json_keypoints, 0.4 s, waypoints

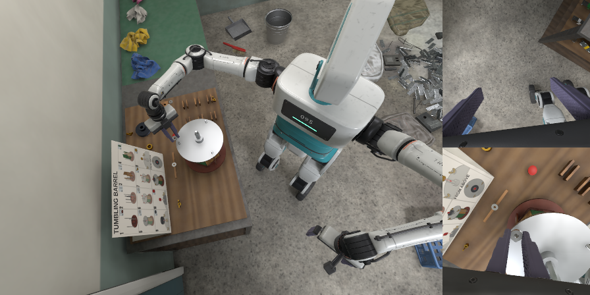R 463 -447 232, 2 14 -99, -99 14 0, 21. L 428 311 240, 0 0 -100, 0 -100 0, 128. Base. Camera 618 91 1163, -25 -32 -91, -65 76 -10
{"right": {"points": [460.6, -463.8, 350.5, 483.6, -450.0, 231.7, 442.7, -444.4, 231.6]}, "left": {"points": [428.3, 311.1, 360.4, 428.3, 237.1, 240.4, 428.2, 385.1, 240.4]}, "base": [0.0, 0.0, 0.000]}

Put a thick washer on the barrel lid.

{"right": {"points": [460.7, -460.7, 348.6, 473.0, -445.1, 229.8, 452.9, -442.4, 229.8]}}
